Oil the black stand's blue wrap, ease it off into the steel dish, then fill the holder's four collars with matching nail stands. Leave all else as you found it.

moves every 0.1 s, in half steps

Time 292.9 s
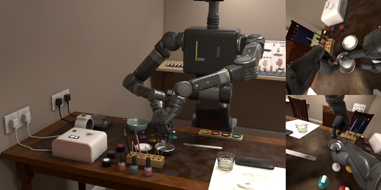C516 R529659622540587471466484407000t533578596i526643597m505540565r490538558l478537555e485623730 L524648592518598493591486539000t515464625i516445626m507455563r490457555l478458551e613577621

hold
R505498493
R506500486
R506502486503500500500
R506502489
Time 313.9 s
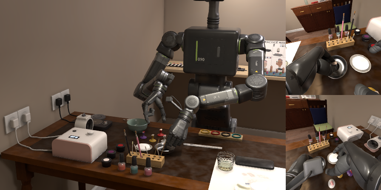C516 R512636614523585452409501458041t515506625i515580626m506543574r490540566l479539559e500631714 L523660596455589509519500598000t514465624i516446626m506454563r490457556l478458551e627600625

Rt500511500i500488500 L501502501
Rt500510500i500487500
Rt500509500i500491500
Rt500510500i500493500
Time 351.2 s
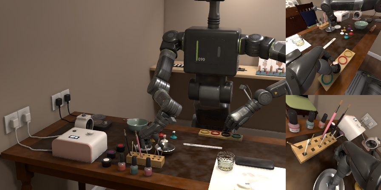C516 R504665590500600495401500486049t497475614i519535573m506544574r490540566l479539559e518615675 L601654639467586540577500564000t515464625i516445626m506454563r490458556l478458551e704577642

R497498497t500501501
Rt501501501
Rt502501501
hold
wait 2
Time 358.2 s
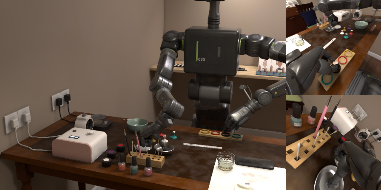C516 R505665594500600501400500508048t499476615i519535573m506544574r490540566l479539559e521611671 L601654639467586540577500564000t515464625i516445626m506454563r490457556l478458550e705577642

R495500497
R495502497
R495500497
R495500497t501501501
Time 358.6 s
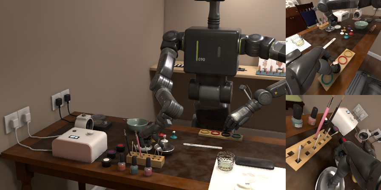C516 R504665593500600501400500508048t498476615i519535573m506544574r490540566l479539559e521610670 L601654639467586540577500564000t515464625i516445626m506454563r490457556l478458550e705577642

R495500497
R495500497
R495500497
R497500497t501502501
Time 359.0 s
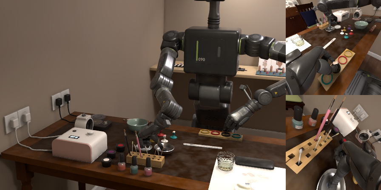C516 R503666592500600501400500508048t497476615i519535573m506544574r490540566l479539559e522608668 L601654639467586540577500564000t515464625i516445626m506454563r490457556l478458550e704577642

R497500497t500502501e495490494
R495500497e492488494
R492500497e496488493
R495500497e500490494
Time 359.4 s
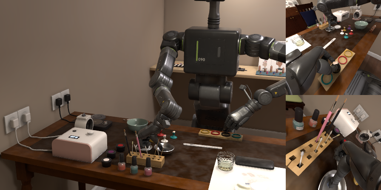C516 R502666590500600501400500508048t496477615i519535573m506544574r490540566l479539559e521606667 L601654639467586540577500564000t515464625i516445626m506454563r490457556l478458550e705577642

R496500496e502488496
hold
R499500501
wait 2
R500492503
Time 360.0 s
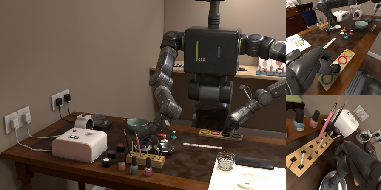C516 R502666590500600501400500508047t496477615i519535573m506544574r490540566l479539559e521605666 L601654639467586540577500564000t515464625i516445626m506454563r490457556l478458550e705577642

R498482504499498501500
R500478506
R500480506
R500486503
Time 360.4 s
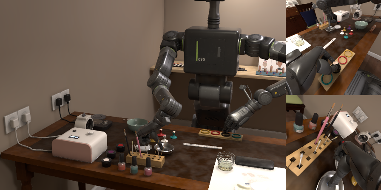C516 R502662590500600500400500507046t497478616i519535573m506544574r490540566l479539559e519606667 L601654639467586540577500564000t515464625i516445626m506454563r490457556l478458550e705577642

hold
hold
hold
R499494501491506502500
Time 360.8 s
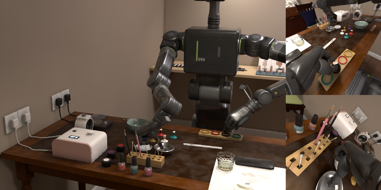C516 R502661590499600499400499507046t497478616i519535573m506544574r490540566l479539559e518606667 L601654639467586540577500564000t515464625i516445626m506454563r490457556l478458550e705577642

R496492498483514502500
R492490499479518503500
R490490498476520503500
R493494498479516503500
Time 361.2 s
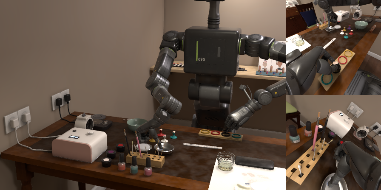C516 R500660589496599483402500520046t497478616i519535573m506544574r490540566l479539559e517608670 L601654639467586540577500564000t515464625i516445626m506454563r490457556l478458550e705577642

R496498498484512503500
R497502500491508502500
R499504501
R499504501
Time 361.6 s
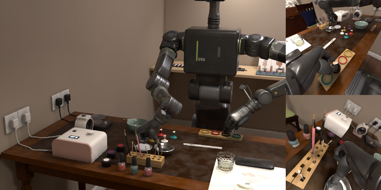C516 R500660588494597478403500525046t497478616i519535573m506544574r490540566l479539559e517610671 L601654639467586540577500564000t515464625i516445626m506454563r490457556l478458550e705577642

R500504503
R500502503
hold
hold
R499498501499498499500
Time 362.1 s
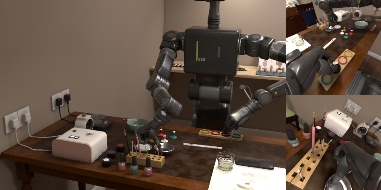C516 R500661588494597479403500525046t497478616i519535573m506544574r490540566l479539559e517610671 L601654639467586540577500564000t515464625i516445626m506454563r490457556l478458550e705577642

R497500503
hold
R499500501499500501500
R499498501
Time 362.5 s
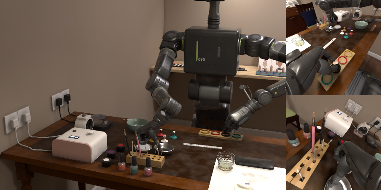C516 R500661588495597478403500524046t497478616i519535573m506544574r490540566l479539559e517610671 L601654639467586540577500564000t515464625i516445626m506454563r490457556l478458550e705577642

R500498503
hold
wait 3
R497500503501502499500
hold
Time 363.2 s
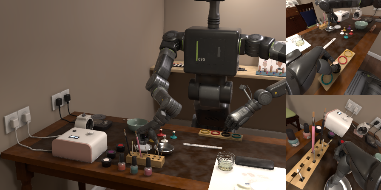C516 R500662588495597478403500524046t497478616i519535573m506544574r490540566l479539559e517610671 L601654639467586540577500564000t515464625i516445626m506454563r490457556l478458550e705577642

hold
R501498501
hold
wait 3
R499500501
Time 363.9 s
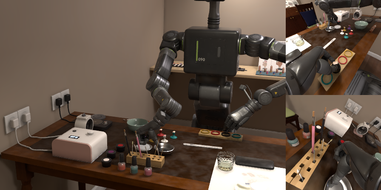C516 R500662588495597478403500525046t497478616i519535573m506544574r490540566l479539559e517610671 L601654639467586540577500564000t515464625i516445626m506454563r490457556l478458550e705577642

R499500501500498500500
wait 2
R500498503
hold
R500500503499502501500
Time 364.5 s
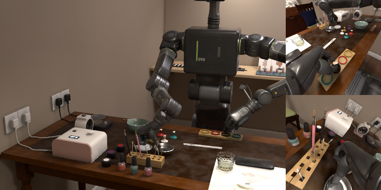C516 R500662588495597478403500524046t497478616i519535573m506544574r490540566l479539559e517610671 L601654639467586540577500564000t515464625i516445626m506454563r490457556l478458550e705577642

hold
R500500503
hold
hold
R499500501
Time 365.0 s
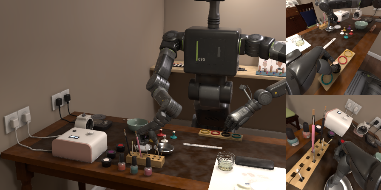C516 R500662588494597478403500525046t497478616i519535573m506544574r490540566l479539559e517610671 L601654639467586540577500564000t515464625i516445626m506454563r490457556l478458550e705577642

hold
hold
R499498501501498499500
hold
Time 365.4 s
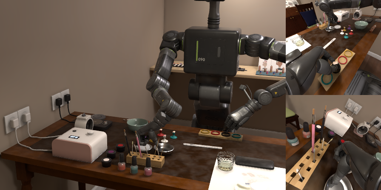C516 R500663588495597478403500524046t497478616i519535573m506544574r490540566l479539559e517610671 L601654639467586540577500564000t515464625i516445626m506454563r490457556l478458550e705577642

R499498501500500500500
hold
hold
R500500503
R500500503499502499500
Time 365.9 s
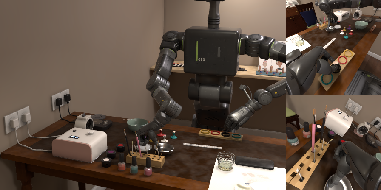C516 R500663588494597478403500524046t497478616i519535573m506544574r490540566l479539559e517610671 L601654639467586540577500564000t515464625i516445626m506454563r490457556l478458550e705577642

hold
hold
hold
R499498499
R497496497499498501500
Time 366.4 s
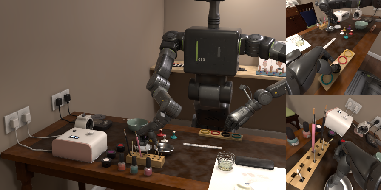C516 R500663588495597478403500525046t497478616i519535573m506544574r490540566l479539559e518610671 L601654639467586540577500564000t515464625i516445626m506454563r490457556l478458550e705577642

hold
R497496500500500500500
R496496498
R496494498
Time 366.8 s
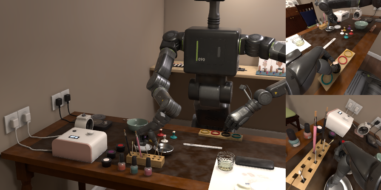C516 R499662587495597478403500524046t497478616i519535573m506544574r490540566l479539559e518609670 L601654639467586540577500564000t515464625i516445626m506454563r490457556l478458550e705577642

R497494500
R497494500
R497496500
R497496500
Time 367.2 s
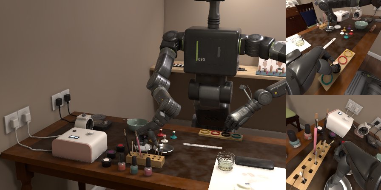C516 R499662587495597478403500524046t497478616i519535573m506544574r490540566l479539559e518609670 L601654639467586540577500564000t515464625i516445626m506454563r490457556l478458550e705577642

R500494503
R505494509
R506496516
R509496519
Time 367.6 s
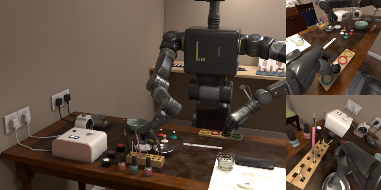C516 R500661588495597478403500524046t497478616i519535573m506544574r490540566l479539559e517610671 L601654639467586540577500564000t515464625i516445626m506454563r490457556l478458550e705577642

R510496520
R510496518
R506498513
hold
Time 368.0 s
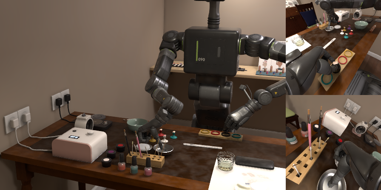C516 R502661591495597478403500524046t497478616i519535573m506544574r490540566l479539559e516613674 L601654639467586540577500564000t515464625i516445626m506454563r490457556l478458550e705577642

hold
hold
R504490502503488500500
R510482502503476500500
R514478504503468500500e471504518 Lt500487496
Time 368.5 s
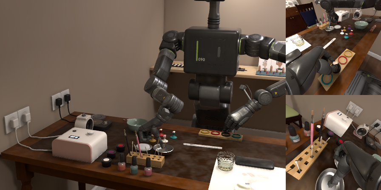C516 R503659591496598479401500516046t497478616i519535573m506544574r490540566l479539559e514614675 L601654639467586540577500564000t515464625i516445626m506454563r490457556l478458550e705577642

R514478504504464499500
R515476502506462500500
R518480503506462500500
R520484501503462500500
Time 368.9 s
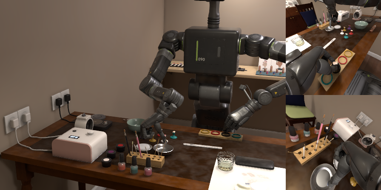C516 R507655592501598482401499488046t497478616i519535573m506544574r490540566l479539559e508614679 L601654639467586540577500564000t514464625i516445626m506454563r490457556l478458550e704577642

R518486503503462500500
R520490501501462499500 Lt502487496
R520494501501462499500
R523496501503462500500
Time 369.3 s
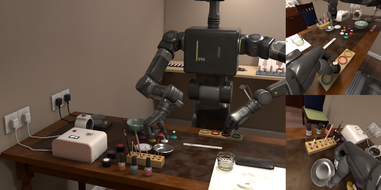C516 R512653592506599485408500461046t497478616i519535573m506544574r490540566l479539559e503615683 L601654639467586540577500564000t514464625i516445626m506454563r490457556l478458550e704577642

R521496500501462501500e477496513
R523496499500462500500e475494511
R521496500500462500500
R521496500500462500500
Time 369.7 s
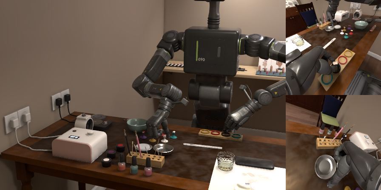C516 R517653591509599488423499436046t497478616i519535573m506544574r490540566l479539559e499614685 L601654639467586540577500564000t514464625i516445626m506454563r490457556l478458550e705577642

R523496501500462500500
R521496500500462500500
R521496500500462500500 Lt503486496
R521496497499462501500
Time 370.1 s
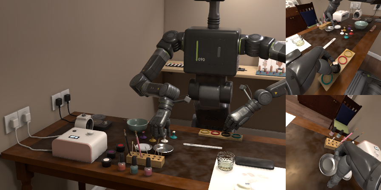C516 R522652591511599492444499417046t497478616i519535573m506544574r490540566l479539559e496613687 L601654639467586540577500564000t514464625i516445626m506454563r490457556l478458550e705577642

R521498497497462500500
R521498497497462500500
R520496498497462500500
R520496498496462501500
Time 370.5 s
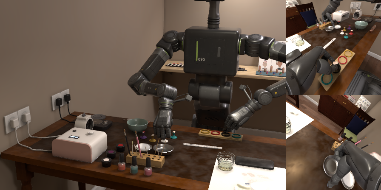C516 R527652590512599493470497405046t497478616i519535573m506544574r490540566l479539559e493612688 L601654639467586540577500564000t514463625i516445626m506454563r490457556l478458550e705577642

R520496496494462500500e484484500
R520496496496462498500
R517498495497462500500
R514500495496464501500
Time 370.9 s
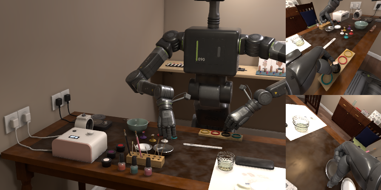C516 R531652589514599494498495400046t497478616i519535573m506544574r490540566l479539559e490609687 L601654639467586540577500564000t514463625i516445626m506454563r490457556l478458550e705577642

R513500494494462500500
R510500494494462500500
R509498492494462500500
R509500492496462498500
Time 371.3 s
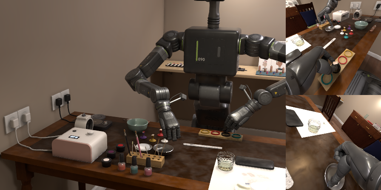C516 R534652587515599495526491404046t497478616i519535573m506544574r490540566l479539559e490606685 L601654639467586540577500564000t514463625i516445626m506454563r490457556l478458550e705577642

R508502491496462498500
R505504490496462501500
R505504490494462500500
R505508490494464500500
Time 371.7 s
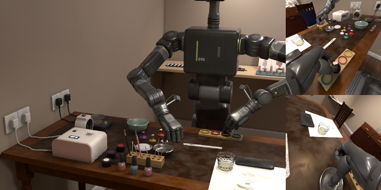C516 R536653585516599496551488415046t497478616i519535573m506544574r490540566l479539559e493604681 L601654639467586540577500564000t514463625i516445626m506454563r490457556l478458550e705577642

R505514490496466501500
R503518495496476501500
R501520499497486500500
R500526503
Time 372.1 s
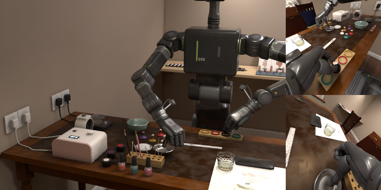C516 R537658583517599497566486426046t497478616i519535573m506544574r490540566l479539559e499604677 L601654639467586540577500564000t514463625i516445626m506454563r490457556l478458550e705577642

R498524504
R498514504
R499502501
hold
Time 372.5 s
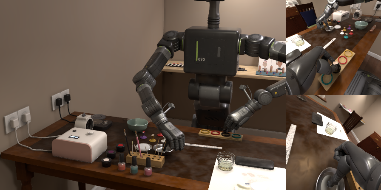C516 R537661584517598497566486426046t497478616i519535573m506544574r490540566l479539559e500606676 L601654639467586540577500564000t514463625i516445626m506454563r490457556l478458550e705577642

hold
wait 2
R497500503
R497502503
R498504504
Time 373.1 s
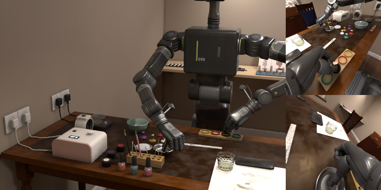C516 R536662583517599497566486426046t497478616i519535573m506544574r490540566l479539559e500606676 L601654639467586540577500564000t514463625i516445626m506454563r490457556l478458550e705577642

R498504504
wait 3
R500500503
hold
R501502504496502504500
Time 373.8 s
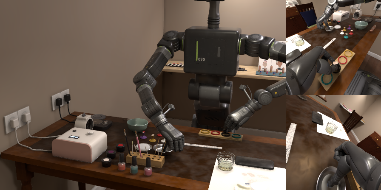C516 R536662584517599497566487426046t497478616i519535573m506544574r490540566l479539559e501606677 L601654639467586540577500564000t514463625i516445626m506454563r490457556l478458550e705577642

R501504504488502511500
R501504504482504516500
R501504504481504517500
R501504504482504516500
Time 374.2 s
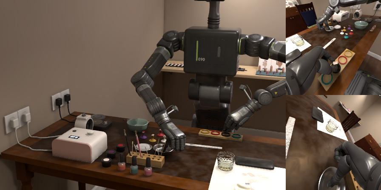C516 R537663584506599486566486426047t497477615i519535573m506544574r490540566l479539559e497608681 L601654639467586540577500564000t514463625i516445626m506454563r490457556l478458550e705577642

R500504503482504516500
R500504503482504516500
R501504504482504516500
R500504503481504517500
